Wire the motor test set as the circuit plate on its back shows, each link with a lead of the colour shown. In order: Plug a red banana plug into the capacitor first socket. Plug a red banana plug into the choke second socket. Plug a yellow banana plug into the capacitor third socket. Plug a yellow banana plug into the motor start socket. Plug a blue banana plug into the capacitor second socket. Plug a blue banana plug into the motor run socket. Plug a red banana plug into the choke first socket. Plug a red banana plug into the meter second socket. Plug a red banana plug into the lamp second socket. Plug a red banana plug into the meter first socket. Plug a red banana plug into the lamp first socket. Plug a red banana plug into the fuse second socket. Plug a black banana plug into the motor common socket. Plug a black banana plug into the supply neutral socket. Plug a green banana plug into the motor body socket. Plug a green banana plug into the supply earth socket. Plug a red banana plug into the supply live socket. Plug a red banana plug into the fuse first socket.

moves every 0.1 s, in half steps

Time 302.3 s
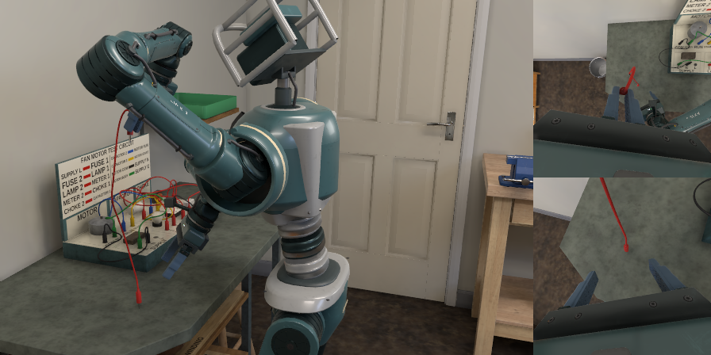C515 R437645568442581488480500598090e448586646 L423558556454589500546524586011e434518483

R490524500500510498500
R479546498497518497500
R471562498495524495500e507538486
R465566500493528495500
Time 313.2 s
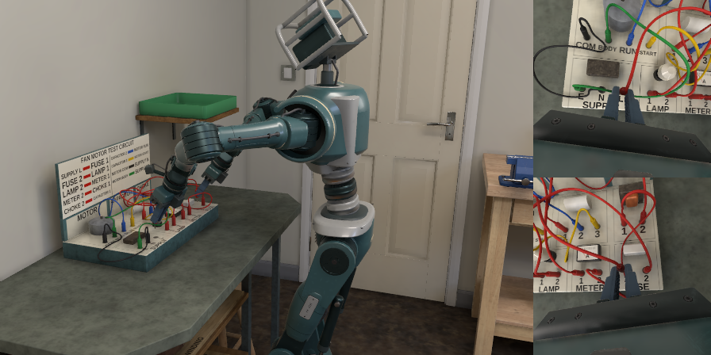C515 R438646721443582511518500598011e497581782 L415647652456587522545500589011e460568574

R500514500 L502516500
R500506500 L500506502
hold
hold
hold
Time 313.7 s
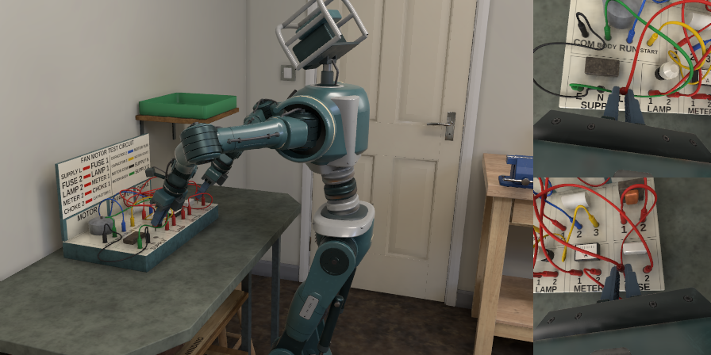C515 R438647721443582510518500598011e497582782 L415649652456587522545500589011e459569575

R497504503
R493510508
R493514508
R497516503
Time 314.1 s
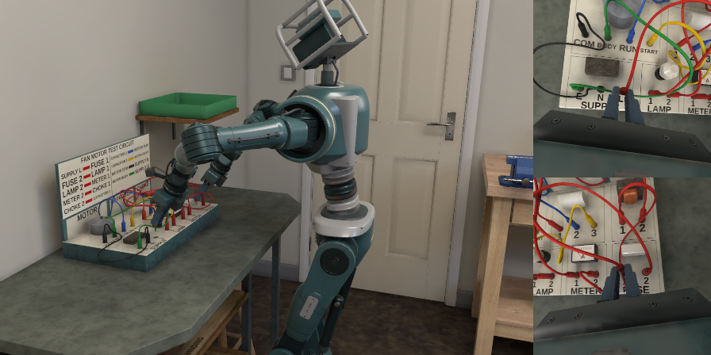C515 R437649722443582511518500598011e497583782 L415649652456587522545500589011e459569575

R498518500
R500516498
R500510492
R501504485
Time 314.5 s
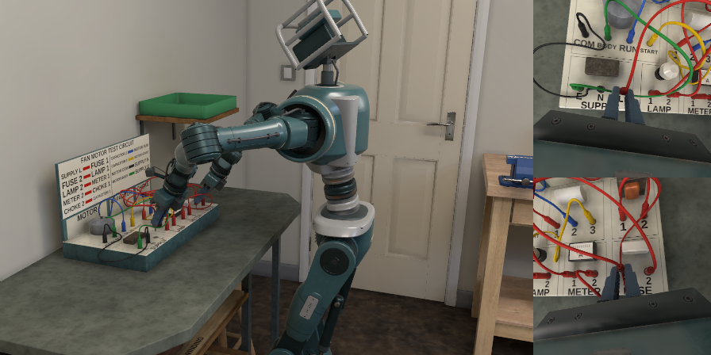C515 R437652721443582511518500598011e497585781 L415648652456587522545500589011e459569575

R502500481
R503500477e486496483
R501500477e485498481
R502500479
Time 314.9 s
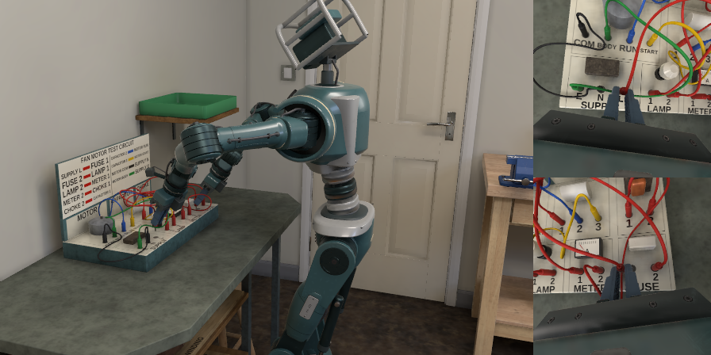C515 R438652717443582511518500598011e495585778 L415648652456587522545500589011e459569575

R502500479
R502500481
R502500479
R502500483
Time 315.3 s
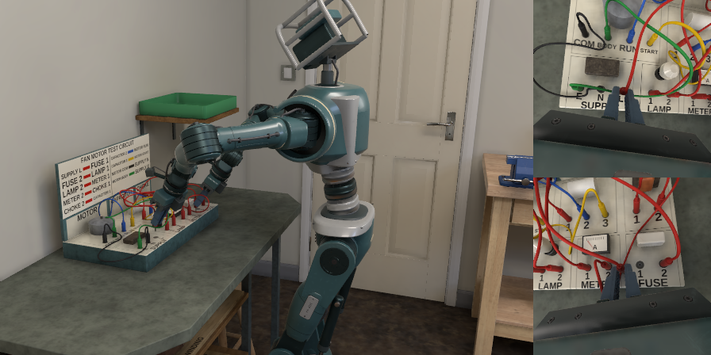C515 R438652712443582510518500598011e493586775 L415649652456587522545500589011e459569575

R499498504
R498496527
R497494542 L500500500
R497494544
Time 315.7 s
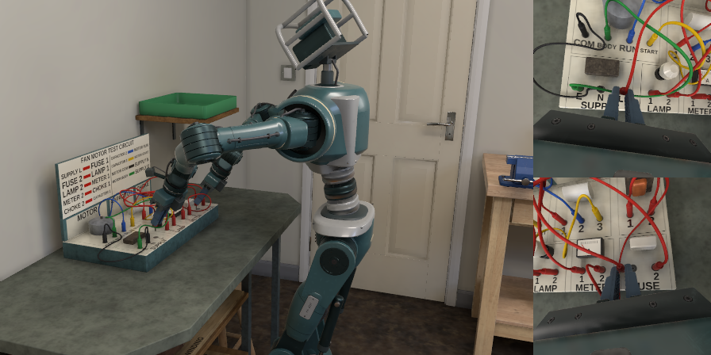C515 R438651718443582510518500598011e495585778 L415648652456587522545500589011e459569575

R499492533
R503492516
R505494505
R506498501
